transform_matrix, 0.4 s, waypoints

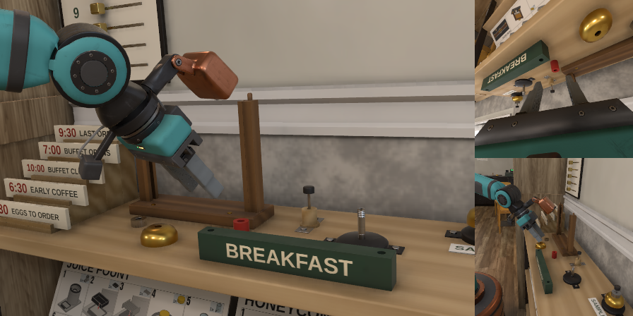R 575 -136 962, 63 -6 -77, 9 100 0, 46. Camera 151 -645 1129, 68 70 -20, 71 -71 -7
matrix: -0.768 0.090 0.634 0.575 0.069 0.996 -0.059 -0.136 -0.636 -0.002 -0.772 0.962; gripper: 0.046

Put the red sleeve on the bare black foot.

matrix: -0.706 0.110 0.700 0.607 0.078 0.994 -0.077 -0.134 -0.704 0.000 -0.710 0.918
